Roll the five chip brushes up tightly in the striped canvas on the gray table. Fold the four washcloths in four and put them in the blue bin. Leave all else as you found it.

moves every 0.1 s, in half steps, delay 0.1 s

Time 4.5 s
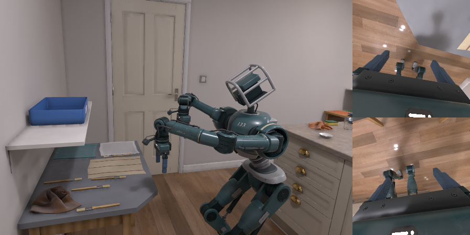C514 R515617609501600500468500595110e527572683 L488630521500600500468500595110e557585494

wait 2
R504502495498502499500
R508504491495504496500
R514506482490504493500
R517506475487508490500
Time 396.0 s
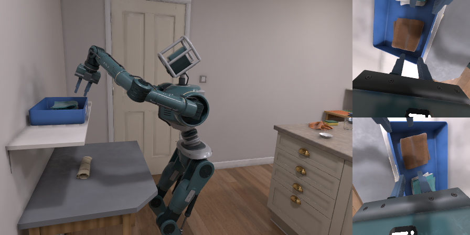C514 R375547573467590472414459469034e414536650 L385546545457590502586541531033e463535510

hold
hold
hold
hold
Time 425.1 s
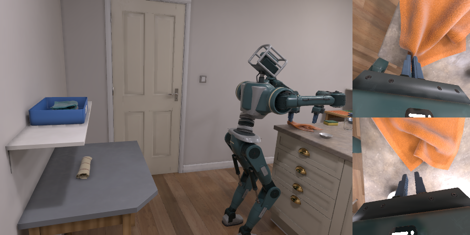C514 R770613697498600507570496572019e752552619 L736616724506600504559500419005e712541790

R502552516491482496500
R501550513491482496500
R501536507494488498500
R501524503498496499497
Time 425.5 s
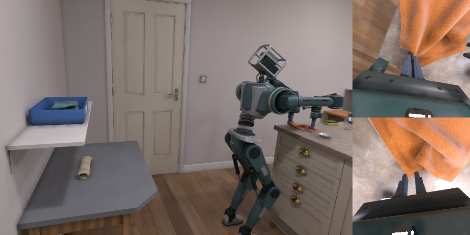C514 R770624700500600500559500580019e755557626 L736616724506600504559500419005e712541790

R500516500
R500516500
R500514500
R500514500
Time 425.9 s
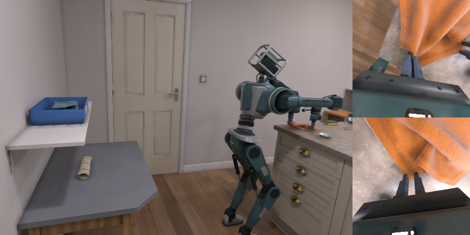C514 R770627700500600500559500581016e755559627 L736616724506600504559500419005e712541790

hold
R500504500
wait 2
R500504500
R498506499500502500500
R491506490500508500500e498494490 L499504502499504502500
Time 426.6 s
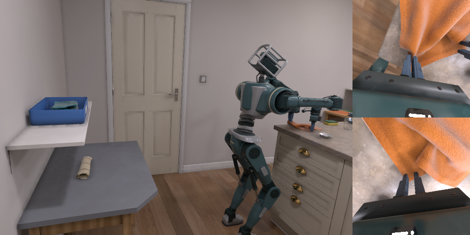C514 R770629700500600500559500581016e755560627 L736616724506600504559500419005e712541790

R483506478500516500500 L496508505497508503500
R478506469500520500500 L496510505497508503500
R477506468499520502500 L496508505499508502500
R477506468499520502500 L495508507499510502500
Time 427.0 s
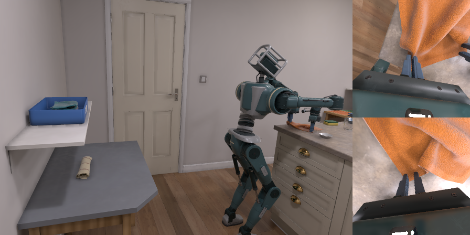C514 R767629696501600500566499575015e754559623 L736617725504600502555500416005e712543792

R477506468499522502500 L495510507499510502500
R474506469499522502500 L495512507499510502500
R469506471499522502500 L493512506499512502500
R467506471497522501500 L493512506499514502500
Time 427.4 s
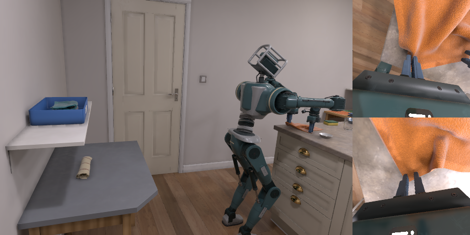C514 R762629691500600501577499564015e752559617 L735619726503600502549500413005e711544794

R467506471497522501500 L493512506499514502500
R467506471499522502500 L493512506499512502500
R466506473499522502500 L493512506499512502500
R467506475499522502500 L493510506501512503500
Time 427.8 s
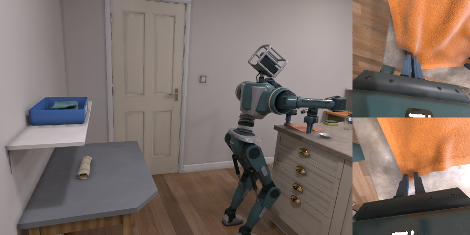C514 R756629685500600501586499551015e750559611 L733622727502600500540499408005e711546795

R468508478497520501500e493496486 L494510504501510503500
R470508479497518501500 L494508504501510503500
R469506480497518501500 L494508504501510503500
R469506480497518501500 L493508506501510503500
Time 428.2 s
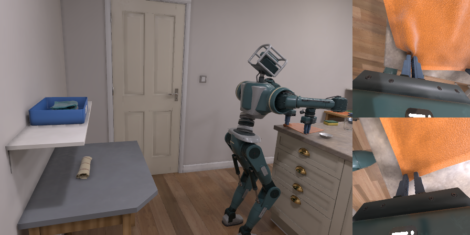C514 R749629682501600501593499538015e748558607 L732624728501600500533499406005e711547796

R471508481497516501500 L493508506501510503500
R482508486497510501500 L496506505
hold
hold
